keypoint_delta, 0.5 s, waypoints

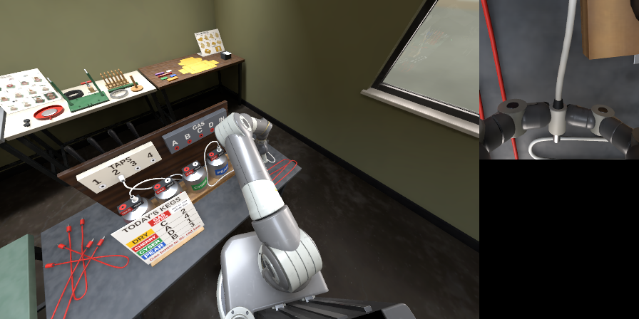R 125 848 699, -2 100 -1, -53 0 85, 11, tips 0 -19 156, 30 95 176, 0 15 159, -30 107 171. Base. Camera 1668, 0 77 64, 100 0 0

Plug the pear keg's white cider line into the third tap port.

R496372353496499506507500488t500512493i500500500m500480488r500501500 B500500500
